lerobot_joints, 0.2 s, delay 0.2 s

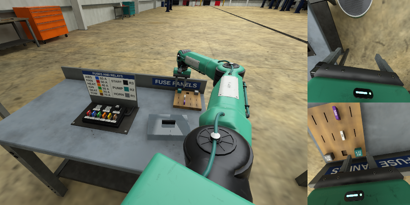R joints 76 88 -82 50 -86 85 -149, 385 -894 85, 1 1 -100, 94 34 1, 46. L joints 128 39 -97 108 -57 97 -111, 480 146 372, 0 0 -100, 0 100 0, 110. Torso joints 621. Base. Head -58 37. Camera 100 -77 576, 42 -68 -61, -85 -53 0
{"right_j1.pos": 76.3, "right_j2.pos": 88.0, "right_j3.pos": -82.0, "right_j4.pos": 49.7, "right_j5.pos": -85.8, "right_j6.pos": 85.2, "right_j7.pos": -148.6, "right_grip.pos": 42, "left_j1.pos": 127.7, "left_j2.pos": 38.8, "left_j3.pos": -97.5, "left_j4.pos": 107.7, "left_j5.pos": -57.3, "left_j6.pos": 96.7, "left_j7.pos": -110.9, "left_grip.pos": 100, "t1.pos": 621.2, "forward.pos": 0.0, "left.pos": 0.0, "turn_left.pos": 0.0, "pan.pos": -58.2, "tilt.pos": 37.2}

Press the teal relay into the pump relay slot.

{"right_j1.pos": 75.3, "right_j2.pos": 87.3, "right_j3.pos": -82.5, "right_j4.pos": 48.6, "right_j5.pos": -85.6, "right_j6.pos": 83.8, "right_j7.pos": -149.0, "right_grip.pos": 42, "left_j1.pos": 127.7, "left_j2.pos": 38.8, "left_j3.pos": -97.5, "left_j4.pos": 107.7, "left_j5.pos": -57.3, "left_j6.pos": 96.7, "left_j7.pos": -110.9, "left_grip.pos": 100, "t1.pos": 621.3, "forward.pos": 0.1, "left.pos": 0.0, "turn_left.pos": 0.0, "pan.pos": -58.2, "tilt.pos": 37.2}
